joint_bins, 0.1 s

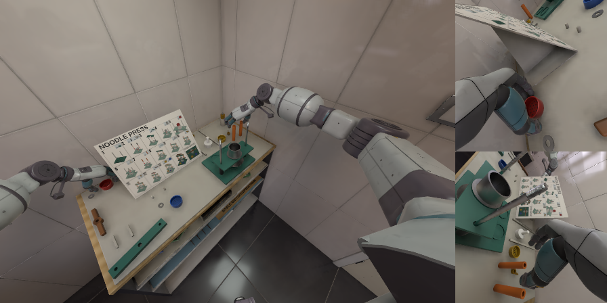R joints 74 46 -68 72 105 -53 -92, 847 -271 1001, 50 2 -87, -5 100 0, 78, tips 21 9 154, 33 107 155, 9 107 155. L joints 54 63 -61 79 97 -42 -59, 702 479 858, 16 13 -98, -56 83 2, 70, tips 21 -13 153, 34 -103 154, 9 -103 155. Torso joints 558. Base. Head -15 46. Camera 121 -21 1540, 67 -18 -72, -26 -97 0

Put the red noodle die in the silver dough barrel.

128 128 128 128 128 128 128 168 128 128 128 128 128 128 128 128 128 128 128 128 128 128 128 128 137 128 125 128 128 130 128 128 131 128 128 128 128 128 128 128
